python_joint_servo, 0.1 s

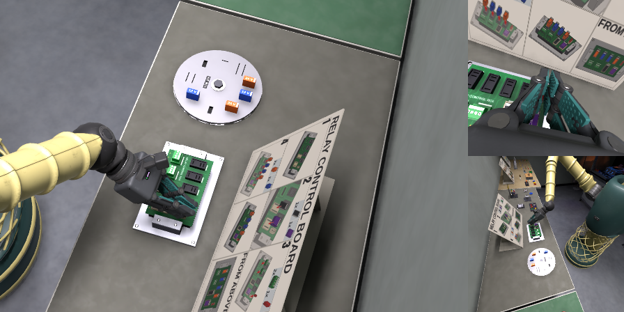R joints 140 39 27 127 47 54 115, 754 -272 75, 73 -18 -66, -24 -97 0, 5. Torso joints 531. Camera 765 -838 1296, 6 49 -87, 100 2 8
arm.servo_j([2.443, 0.675, 0.468, 2.213, 0.815, 0.942, 2.010])
arm.gripper.move(0.005)
torso.move(0.531)

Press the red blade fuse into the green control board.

arm.servo_j([2.442, 0.674, 0.468, 2.212, 0.815, 0.942, 2.010])
arm.gripper.move(0.020)
